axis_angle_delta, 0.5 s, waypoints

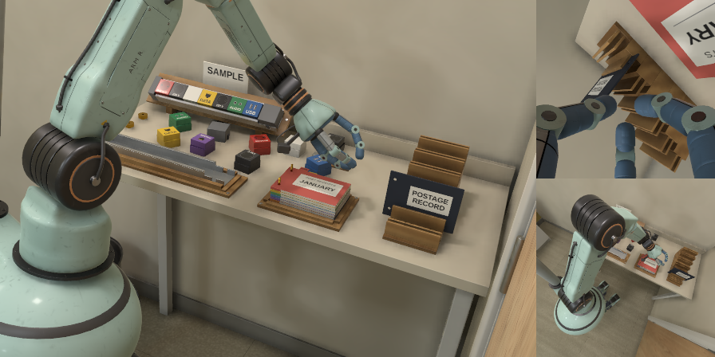R 490 -179 128, 28 -75 -60, 86 48 -20, 19, tips 0 -18 146, 15 9 147, -16 9 146. Base. Camera -449 -803 698, 64 59 -49, 70 -71 7

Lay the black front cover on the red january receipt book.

position: 2.6 -6.5 -4.2; rotation: 0.21 -0.78 -0.59 15.1; gripper: 2.0; thumb: 0.0 0.0 0.0; index: 0.0 0.0 0.0; middle: 0.0 0.0 0.0
base: 0.0 0.0 0.0
